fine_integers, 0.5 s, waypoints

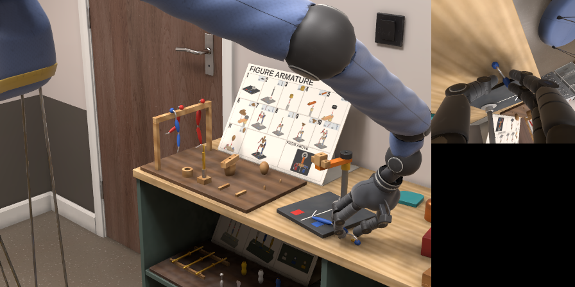R 624 -643 34, 15 49 -86, -70 66 26, 21, tips 0 -22 176, 15 21 178, -15 22 178. Base. Camera -769 -1289 825, 75 56 -35, 60 -80 -1
62397,-64330,3440,-10007,25572,5993,2073,0,-2193,17632,1517,2102,17840,-1517,2160,17836,0,0,0

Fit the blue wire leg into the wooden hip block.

63289,-61600,3087,-10147,25469,5963,2086,0,-2166,17655,1517,2113,17835,-1517,2146,17841,0,-3,1
